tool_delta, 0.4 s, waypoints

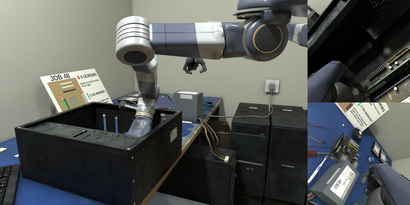R 218 157 1259, 26 95 17, -86 14 49, 26, tips 16 18 107, 17 75 107, 6 44 74, -10 40 66, -22 39 60. L -63 377 743, 10 99 -4, 43 -1 90, 0, tips 13 -38 124, 16 -56 125, 6 -44 74, -10 -40 66, -21 -39 59. Base. Camera 411, 0 24 97, 100 2 0

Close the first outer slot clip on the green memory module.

R500500500500500500501t500500500i500500500m500500499r500500500l500500500 L506500499500500500500t508499500i500500500m500500500r500500500l500500500 B500500500
